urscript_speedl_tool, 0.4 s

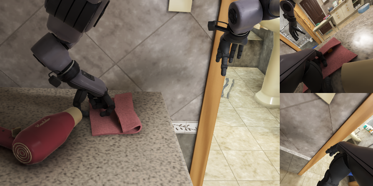R 299 400 1050, 0 100 0, 14 0 99, 96, tips 15 -12 123, 26 105 124, 5 106 125, -16 106 122, -40 102 103. L -86 508 853, 7 100 1, -98 7 -19, 17, tips 15 -24 108, 23 -69 109, 5 -43 74, -11 -40 66, -27 -37 60. Camera 506, 4 44 90, 100 -8 0

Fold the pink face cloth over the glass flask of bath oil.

speedl(in_tool([0.000, 0.000, 0.000, 0.00, 0.00, 0.00]), a=5) # right
rq_move(0) # right
set_thumb([0.000, 0.000, 0.000]) # right
set_index([0.000, 0.000, 0.000]) # right
set_middle([0.000, 0.000, 0.000]) # right
set_ring([0.000, 0.000, 0.000]) # right
set_little([0.000, 0.000, 0.000]) # right
speedl(in_tool([0.000, 0.000, 0.000, 0.00, 0.00, 0.00]), a=5) # left
rq_move(230) # left
set_thumb([0.000, -0.013, 0.000]) # left
set_index([-0.003, 0.010, 0.001]) # left
set_middle([0.000, 0.000, 0.000]) # left
set_ring([0.000, 0.000, 0.000]) # left
set_little([0.000, 0.000, 0.000]) # left
